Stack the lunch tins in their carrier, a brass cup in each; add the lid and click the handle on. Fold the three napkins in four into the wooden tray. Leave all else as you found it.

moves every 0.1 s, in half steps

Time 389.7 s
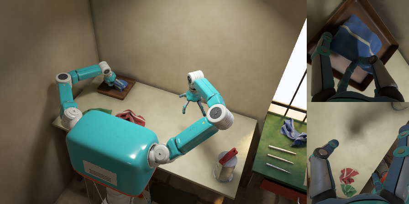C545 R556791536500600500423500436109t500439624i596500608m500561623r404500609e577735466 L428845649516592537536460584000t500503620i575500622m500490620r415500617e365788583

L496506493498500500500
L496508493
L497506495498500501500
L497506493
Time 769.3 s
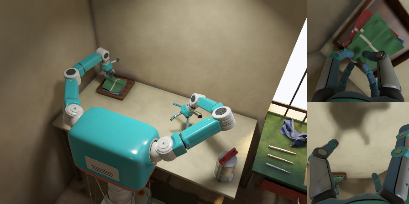C545 R543838557455588513419466452110t500438623i596500608m500562623r404500608e589761487 L420837664509598519592499461030t500522623i521500623m500479623r478500623e377786592

L492512506
L495508505
L497506503
L498504501
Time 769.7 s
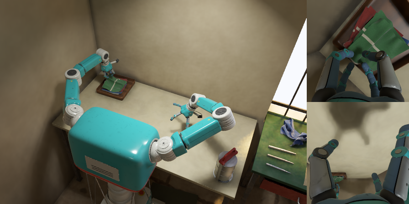C545 R543838557455588513419466452110t500438623i596500608m500562623r404500608e589761487 L419840665509598519592499461030t500522623i522500623m500479623r478500623e378787592

hold
hold
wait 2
L499500498
L501502496
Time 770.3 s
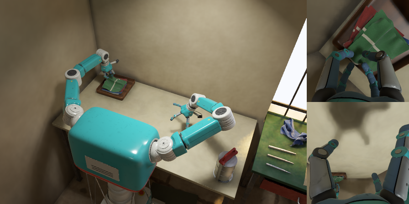C545 R543838557455588513419466452110t500438623i596500608m500562623r404500608e589761487 L419840665509598519592499461030t500522623i522500623m500479623r478500623e378788592

L501506496
L501508496
L501508496
L503508497499500498500
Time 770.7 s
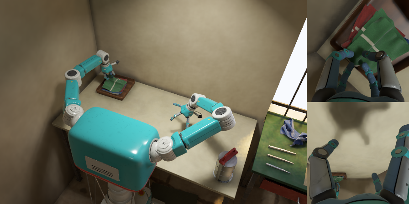C545 R543838557455588513419466452110t500438623i596500608m500562623r404500608e589761487 L419843664509598519592499461030t500522623i522500623m500479623r478500623e377788592

L501508496
L500508498
L500506498
L500508498
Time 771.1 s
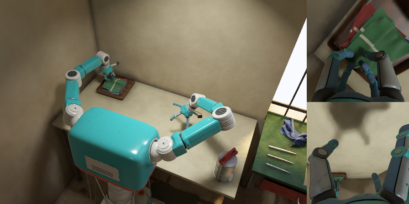C545 R543838557455588513419466452110t500438623i596500608m500562623r404500608e589761487 L419845664510598518592498461030t500522623i522500623m500479623r478500623e378790592

L499508498
L498508500
L498508500
L500508498
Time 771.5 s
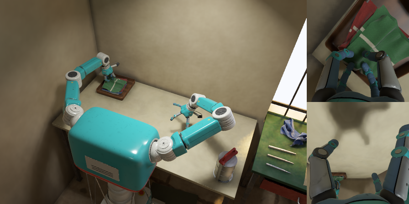C545 R543838557455588513419466452110t500438623i596500608m500562623r404500608e589761487 L419847664510598518592498461030t500522623i522500623m500479623r478500623e378791592

L500508498
L500508498
L500508498
L500508498
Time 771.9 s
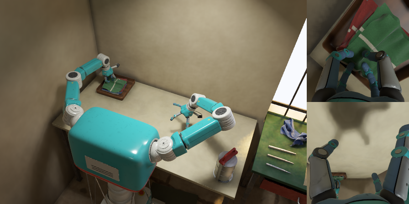C545 R543838557455588513419466452110t500438623i596500608m500562623r404500608e589761487 L419850664510598518592498461030t500522623i522500623m500479623r478500623e378792592

L499510498
L499510498
L499508498
L498506500
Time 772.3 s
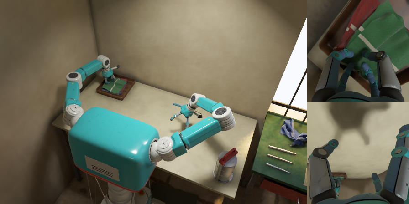C545 R543838557455588513419466452110t500438623i596500608m500562623r404500608e589761487 L419852664510598518592498461030t500522623i522500623m500479623r478500623e378793592

L500506500
L500506498
hold
L498500500
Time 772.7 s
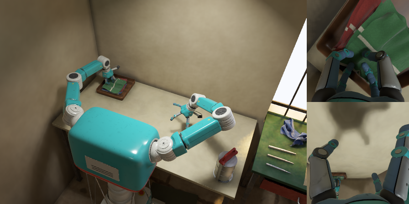C545 R543838557455588513419466452110t500438623i596500608m500562623r404500608e589761487 L419854664510598518592498461030t500522623i521500623m500479623r478500623e378794592

L498498500
hold
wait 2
L500490498
L500484498
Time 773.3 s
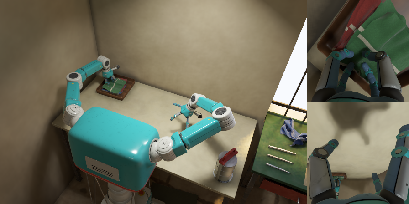C545 R543838557455588513419466452110t500438623i596500608m500562623r404500608e589761487 L419853664510598518592498461030t500522623i521500623m500479623r478500623e378794592

L500478500
L498472500502502500500
L499468498
L500468498
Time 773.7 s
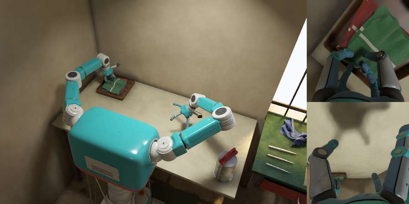C545 R543838557455588513419466452110t500438623i596500608m500562623r404500608e589761487 L419848664510598519592498460030t500522623i521500623m500479623r478500623e377792592

L500466498
L500466498
L499466496
L499466496
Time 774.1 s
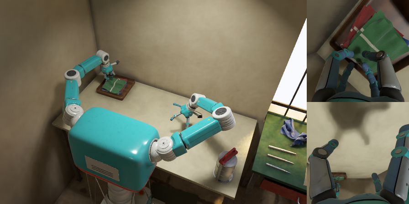C545 R543838557455588513419466452110t500438623i596500608m500562623r404500608e589761487 L419841664510598519592498461030t500522623i521500623m500479623r478500623e377788592

L500466492
L501468488498500500500
L499470487497500497500
L499470485
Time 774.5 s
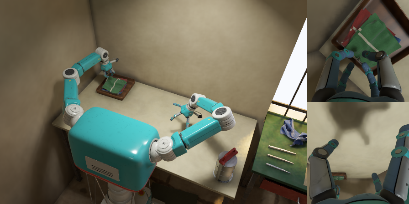C545 R543838557455588513419466452110t500438623i596500608m500562623r404500608e589761487 L419835662511598517592497461030t500522623i522500623m500479623r478500623e375785591

L501470486499500498500
L501470486499500498500
L499472485497500497500
L499476487
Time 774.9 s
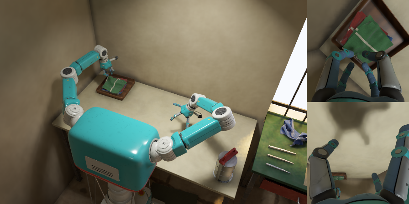C545 R543838557455588513419466452110t500438623i596500608m500562623r404500608e589761487 L420829659513598516592494461030t500522623i522500623m500479623r478500623e373783591

L498482491
L499486494
L501490496500500498500
hold
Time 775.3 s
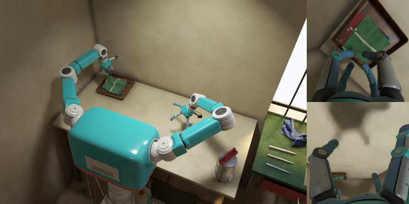C545 R543838557455588513419466452110t500438623i596500608m500562623r404500608e589761487 L420827658513598516592494461030t500522623i522500623m500479623r478500623e372782590

L499498498
hold
L500498498t500504500i504500500m500496500r496500500
L507494496500500502500t500512500i513500500m500487500r488500500
L514492491501500504500t500520500i520500500m500479500r480500500e508488502
